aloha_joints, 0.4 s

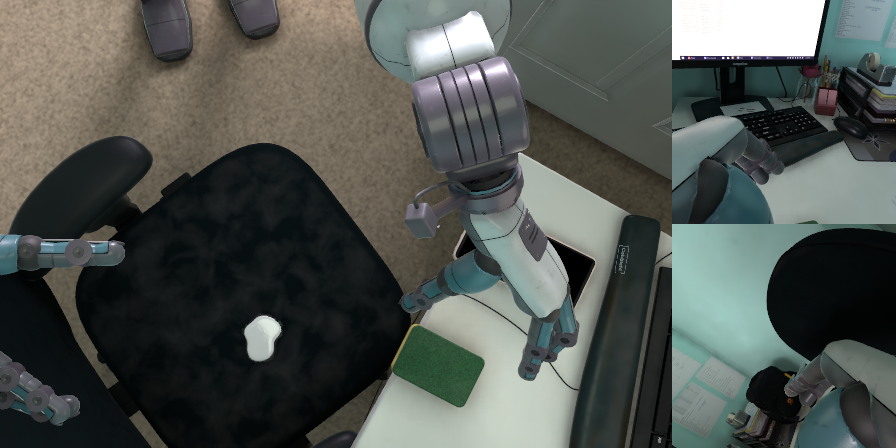R joints 15 9 -3 124 31 -34 73, 669 -114 1012, 55 83 -6, 83 -55 -6, 119, tips 21 -14 152, 30 130 154, 6 130 155. L joints 33 10 -2 109 1 -72 65, 774 238 895, 44 -42 -79, -68 -74 1, 117, tips 21 11 153, 30 -126 155, 6 -127 154. Torso joints 502. Camera 688 114 1678, -7 2 -100, 26 96 0
[0.576, 0.173, -0.038, 1.906, 0.010, -1.263, 1.140, 0.98, 0.021, 0.011, 0.153, 0.030, -0.126, 0.155, 0.006, -0.127, 0.154, 0.263, 0.161, -0.046, 2.156, 0.535, -0.593, 1.268, 1.00, 0.021, -0.014, 0.152, 0.030, 0.130, 0.154, 0.006, 0.130, 0.155, 0.502]

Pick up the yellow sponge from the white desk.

[0.652, 0.106, 0.022, 1.962, -0.012, -1.289, 1.056, 0.98, 0.022, 0.011, 0.153, 0.030, -0.127, 0.155, 0.006, -0.126, 0.154, 0.335, 0.128, -0.021, 2.207, 0.547, -0.633, 1.239, 1.00, 0.021, -0.014, 0.152, 0.030, 0.130, 0.154, 0.006, 0.130, 0.155, 0.460]
